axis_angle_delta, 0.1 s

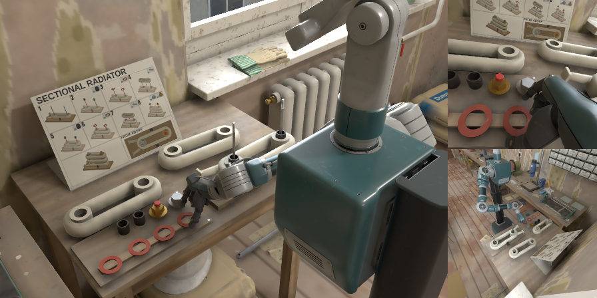R 516 19 24, 16 42 -89, 94 -35 0, 46, tips 15 5 125, 15 88 126, 7 43 74, -10 40 66, -21 39 60. Base. Camera -289 554 941, 62 -52 -59, -65 -76 -1

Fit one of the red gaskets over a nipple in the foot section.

position: 0.2 -0.1 -0.5; rotation: -0.43 -0.51 -0.74 0.1; gripper: 4.7; thumb: 0.0 0.0 0.0; index: 0.0 0.0 0.0; middle: 0.0 0.0 -0.1; ring: 0.0 0.0 0.0; little: 0.0 0.0 0.0
base: 0.0 0.0 0.0
